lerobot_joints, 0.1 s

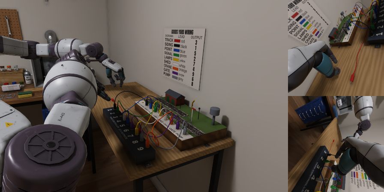R joints 84 45 -66 134 38 -60 -15, 617 4 149, 67 -2 -74, 6 100 2, 17, tips 22 32 153, 23 85 155, 9 54 93. L joints 89 64 -65 106 72 -50 -4, 767 294 113, 17 5 -98, -74 67 -10, 10, tips 21 -37 153, 23 -79 155, 9 -54 93. Torso joints 430. Base. Camera 417 -832 445, 41 85 -33, 90 -43 1
{"right_j1.pos": 84.3, "right_j2.pos": 45.3, "right_j3.pos": -66.4, "right_j4.pos": 134.2, "right_j5.pos": 38.4, "right_j6.pos": -60.3, "right_j7.pos": -14.5, "right_grip.pos": 14, "right_thumb_x.pos": 21.7, "right_thumb_y.pos": 32.0, "right_thumb_z.pos": 152.7, "right_index_x.pos": 23.1, "right_index_y.pos": 84.6, "right_index_z.pos": 154.6, "right_middle_x.pos": 8.8, "right_middle_y.pos": 54.1, "right_middle_z.pos": 92.6, "left_j1.pos": 89.4, "left_j2.pos": 63.8, "left_j3.pos": -64.7, "left_j4.pos": 105.7, "left_j5.pos": 72.0, "left_j6.pos": -49.7, "left_j7.pos": -3.8, "left_grip.pos": 8, "left_thumb_x.pos": 21.3, "left_thumb_y.pos": -36.8, "left_thumb_z.pos": 153.4, "left_index_x.pos": 23.2, "left_index_y.pos": -79.2, "left_index_z.pos": 155.0, "left_middle_x.pos": 8.7, "left_middle_y.pos": -54.2, "left_middle_z.pos": 92.8, "t1.pos": 430.2, "forward.pos": 0.0, "left.pos": 0.0, "turn_left.pos": 0.0}

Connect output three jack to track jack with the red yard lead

{"right_j1.pos": 85.1, "right_j2.pos": 46.8, "right_j3.pos": -66.0, "right_j4.pos": 134.4, "right_j5.pos": 40.8, "right_j6.pos": -59.3, "right_j7.pos": -16.1, "right_grip.pos": 14, "right_thumb_x.pos": 21.8, "right_thumb_y.pos": 32.0, "right_thumb_z.pos": 152.7, "right_index_x.pos": 23.1, "right_index_y.pos": 84.8, "right_index_z.pos": 154.6, "right_middle_x.pos": 8.8, "right_middle_y.pos": 53.4, "right_middle_z.pos": 92.0, "left_j1.pos": 88.5, "left_j2.pos": 65.4, "left_j3.pos": -64.0, "left_j4.pos": 107.3, "left_j5.pos": 67.8, "left_j6.pos": -51.6, "left_j7.pos": 7.7, "left_grip.pos": 8, "left_thumb_x.pos": 21.7, "left_thumb_y.pos": -37.1, "left_thumb_z.pos": 153.8, "left_index_x.pos": 23.2, "left_index_y.pos": -79.6, "left_index_z.pos": 155.0, "left_middle_x.pos": 8.7, "left_middle_y.pos": -54.2, "left_middle_z.pos": 92.9, "t1.pos": 430.2, "forward.pos": 0.0, "left.pos": 0.1, "turn_left.pos": 0.0}
